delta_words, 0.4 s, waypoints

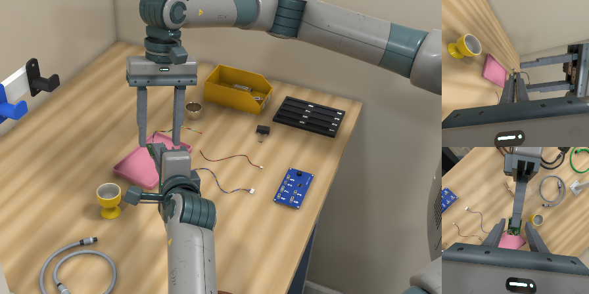R -95 721 906, -4 96 -26, -96 -11 -25, 56. L -97 748 899, -28 24 93, 4 -96 26, 6. Camera 886, 2 63 78, 100 -4 0

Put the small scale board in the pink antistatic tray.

R left 1 down 22 near 6 tipaway 0 L right 0 close 6
